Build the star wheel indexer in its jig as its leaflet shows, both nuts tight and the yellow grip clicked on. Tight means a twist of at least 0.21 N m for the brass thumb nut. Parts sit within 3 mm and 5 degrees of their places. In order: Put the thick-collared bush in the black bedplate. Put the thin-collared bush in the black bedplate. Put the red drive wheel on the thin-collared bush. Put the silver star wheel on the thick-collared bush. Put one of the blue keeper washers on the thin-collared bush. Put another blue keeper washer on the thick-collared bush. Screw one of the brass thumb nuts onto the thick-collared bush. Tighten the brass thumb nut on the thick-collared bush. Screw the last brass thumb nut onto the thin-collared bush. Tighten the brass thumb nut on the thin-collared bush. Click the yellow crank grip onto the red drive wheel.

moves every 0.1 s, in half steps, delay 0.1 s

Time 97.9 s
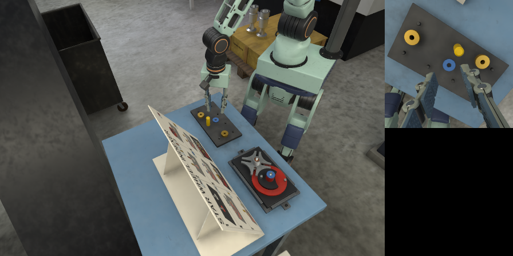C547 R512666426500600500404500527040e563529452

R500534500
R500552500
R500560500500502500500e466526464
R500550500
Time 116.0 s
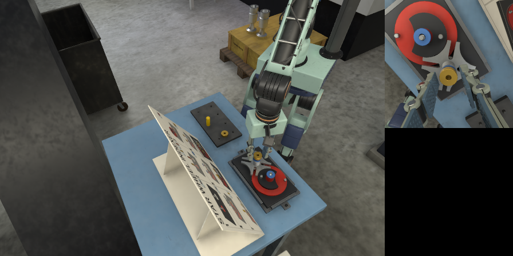C547 R543665369500600500407500464037e573537428

R498500500500382500500
R500500500500382500500
R500500500500382500500
R500500500502382500500
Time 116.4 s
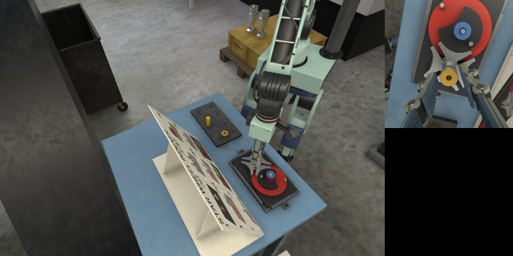C547 R543665369500600500470500404037e567537431

R500500500502384500500
R500500500500392500463
R500500500500430500500
hold
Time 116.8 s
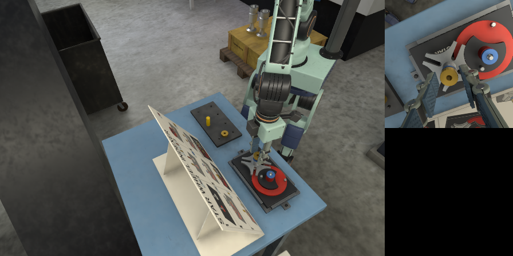C547 R543665369500600501542501409030e561537433

hold
hold
hold
R500500500500508500500
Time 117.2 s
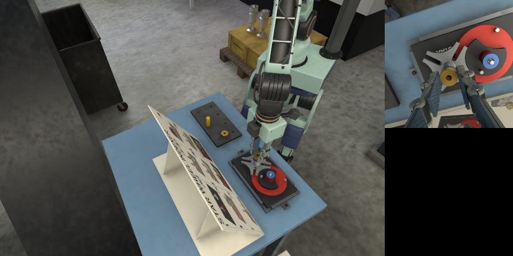C547 R543665369500600501543501410027e561537433

R500500502500548500500e517498492
R500500502500594500500
R500500500500614500500
R500500500498618500500
